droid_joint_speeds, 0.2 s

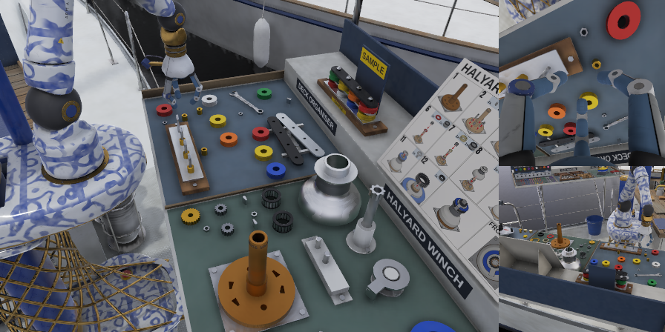R joints -39 15 -13 124 5 42 -10, 380 167 955, 0 -1 -100, 83 55 -1, 48, tips 0 -32 147, 28 16 146, -27 16 147. Torso joints 550. Base. Camera 168 -842 1577, 30 69 -66, 92 -39 1

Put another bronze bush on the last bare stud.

[-0.13, 0.45, 0.07, -0.18, 0.13, -0.26, 0.36, 0.66, 0.000, 0.000, 0.000, 0.000, 0.000, 0.000, 0.000, 0.000, 0.000, 0.001, 0.000, 0.000, 0.00]
